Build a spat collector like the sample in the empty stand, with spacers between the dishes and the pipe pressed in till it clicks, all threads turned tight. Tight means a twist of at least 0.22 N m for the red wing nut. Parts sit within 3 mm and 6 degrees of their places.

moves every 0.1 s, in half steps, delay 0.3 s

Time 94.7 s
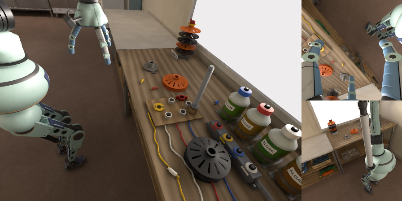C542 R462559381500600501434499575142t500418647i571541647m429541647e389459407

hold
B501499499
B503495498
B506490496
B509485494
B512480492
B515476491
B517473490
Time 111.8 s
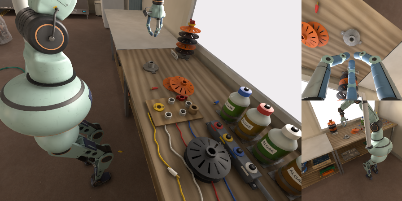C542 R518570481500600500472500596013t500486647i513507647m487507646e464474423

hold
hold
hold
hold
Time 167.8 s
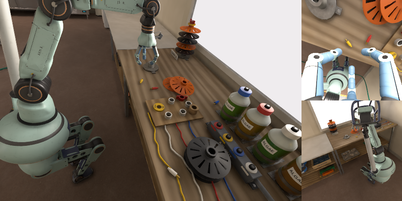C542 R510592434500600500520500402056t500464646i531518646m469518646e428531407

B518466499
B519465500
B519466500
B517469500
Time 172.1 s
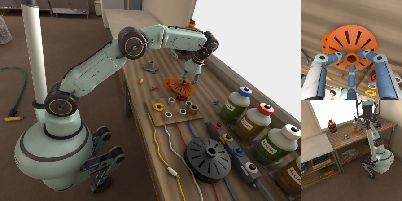C542 R566615430484598515501515401031t500476646i521511646m479512646e493555397

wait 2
R502496499
R503490498497500500500
R505482496
R503478498
R503484498
hold
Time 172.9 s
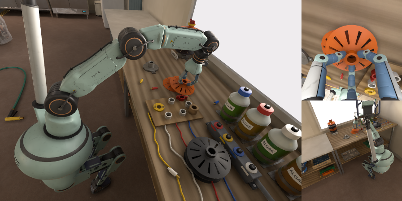C542 R567614430484598514501514401031t500476646i521511646m479512646e494556397

hold
R500482500
R500458500
R495434504
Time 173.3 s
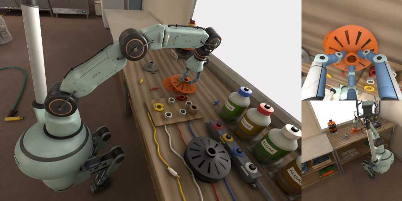C542 R567611429484598514501514401031t500476646i521511646m479512646e494557397

R484420512
R453438534499500498500
R423468554
R408486563498498497500
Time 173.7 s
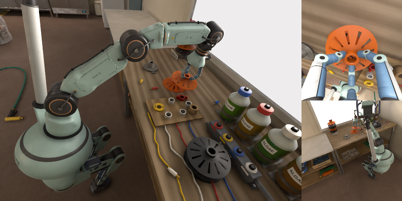C542 R566600430484598514501514401031t500476646i521511646m479512646e495558397

R406498567496498495500
R406502567496500495500
R406502567496500495500
R407502566496500495500
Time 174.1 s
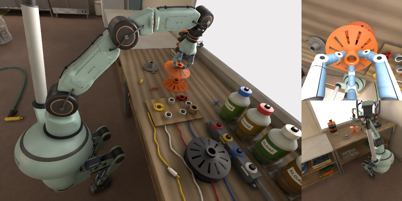C542 R550594442486598512502512401031t500476646i521511646m479512646e477542400

R407502566496500495500
R404502569496500495500
R405502570496500495500
R408502568496500495500
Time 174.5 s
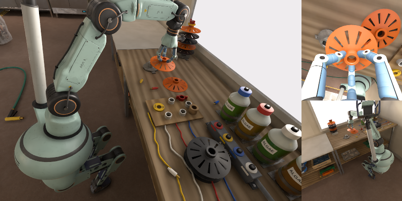C542 R529595457490599508502509400031t500476646i521511646m479511646e463533402

R407500566495500496500
R404502569495500496500
R406504567498500497500
R406504567498500497500
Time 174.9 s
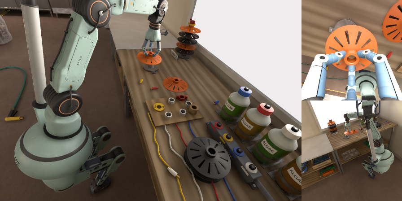C542 R509596471495600505502505400031t500476646i521511646m479511646e455530404

R406504567498500497500
R407512566499500498500
R412522563499500498500
R431548548
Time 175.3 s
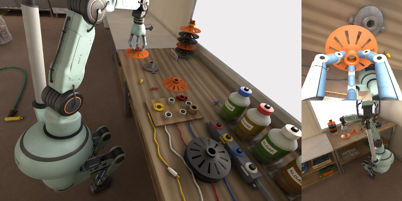C542 R488596486499600501503501400031t500476646i521511646m479511646e451531409

R454568532
R476562515
R492544506
R500522500
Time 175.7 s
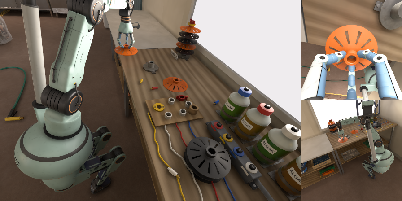C542 R471604498500600500502500400031t500476646i521511646m479511646e448534417

hold
hold
hold
R504508502
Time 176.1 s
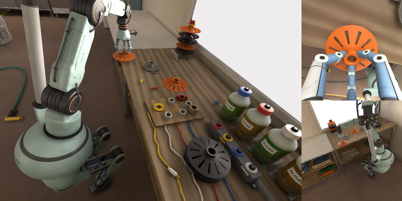C542 R469613500500600500502500400031t500476646i521511646m479511646e448535418

R507518502
R507522502
R503522500
R500516500
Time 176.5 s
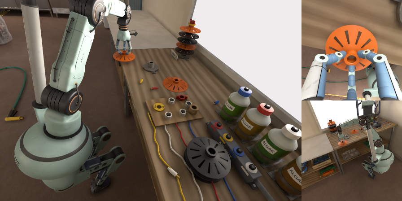C542 R470614500500600500502500400031t500476646i521511646m479511646e449535418

R500510500
hold
hold
hold
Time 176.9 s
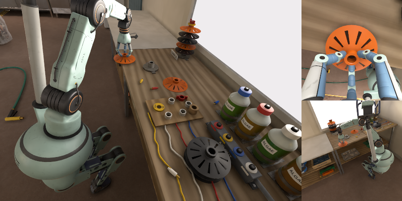C542 R470618500500600500502500400031t500476646i521511646m479511646e449536419

R498500501
R498504501
R500506500
R502506499
R500506500
R500508500
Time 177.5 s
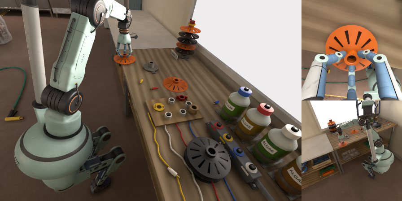C542 R470619500500600500502500400031t500476646i521511646m479511646e449536419

R500508500
R500506500
R500500500
hold
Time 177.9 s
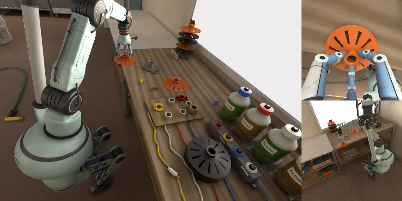C542 R470620500500600500502500400031t500476646i520511646m479511646e449536420

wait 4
Rt500508497i489493495m510493495
Rt500503499i496498499m504498499
Rt500499500i501501500m499501500
Rt500497500i503502500m498502500
Rt500495500i504502500m496502500
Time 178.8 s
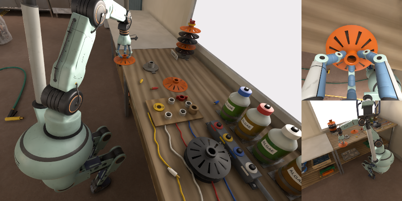C542 R470620500500600500502500400032t500475646i521512646m479512646e449536420

Rt500494500i506503500m495503500
hold
Ri503502500
R500498500t500497500i503502500m497502500
R500492500
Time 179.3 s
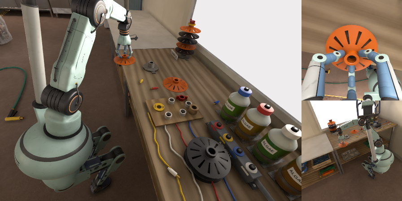C542 R470620500500600500502500400043t500469646i526514646m474514646e449536420

R498486501
R498474501
R500462500
R500456500
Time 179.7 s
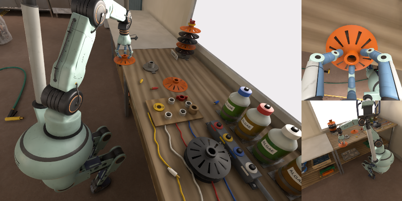C542 R470619500500600500502500400051t500466646i529516646m471516646e449536419

R499458498
R500474500
hold
R500500500
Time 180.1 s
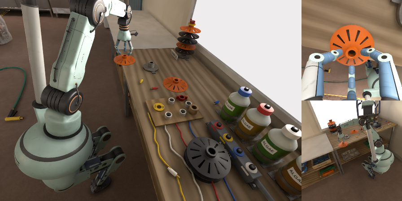C542 R470611500500600500502500400052t500466646i530517646m471517646e448535418

hold
R500498500502500499500t500504500i496498500m504498500
R500492500506498498500
R497482502512498499500i496498500
